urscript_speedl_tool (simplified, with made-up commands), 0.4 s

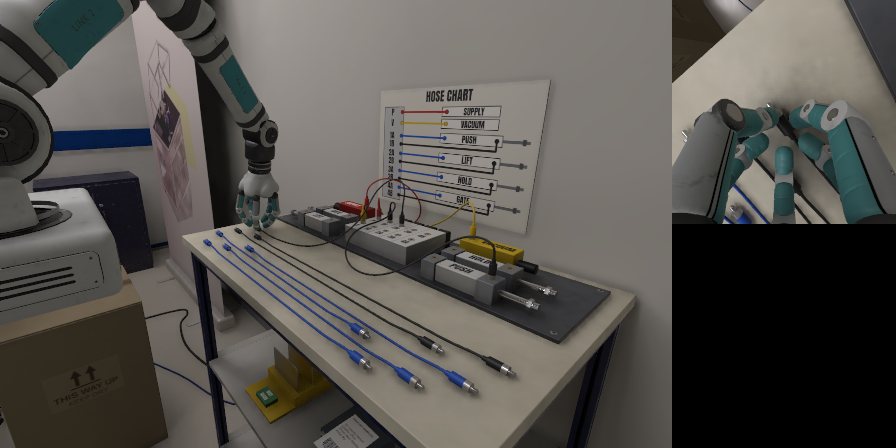R -222 294 957, -13 98 15, 62 20 -76, 28, tips 0 -22 147, 21 -7 147, 13 18 146, -13 18 146, -21 -7 147. Base. Camera 324, 0 30 95, 100 1 0

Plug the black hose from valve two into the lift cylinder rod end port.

speedl(in_tool([0.000, 0.006, 0.025, 0.00, 0.00, 0.00]), a=5)
rq_move(210)
set_thumb([0.000, 0.000, 0.000])
set_index([0.000, 0.000, 0.000])
set_middle([0.000, 0.000, 0.000])
set_ring([0.000, 0.000, 0.000])
set_little([0.000, 0.000, 0.000])
set_base([0.000, 0.000, 0.000])
